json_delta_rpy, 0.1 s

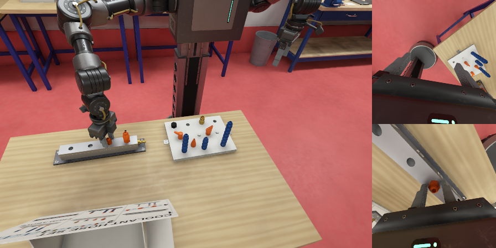R 497 -546 65, 0 0 -100, -85 53 0, 36. L 430 197 337, 0 0 -100, 60 -80 0, 110. Base. Camera 1070 -437 729, -65 25 -72, 28 96 8

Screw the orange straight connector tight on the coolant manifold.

{"right": {"position": {"x": -0.1, "y": -0.1, "z": -0.4}, "rotation": {"roll": 0.0, "pitch": 0.0, "yaw": 1.3}, "grip": 0.01}}
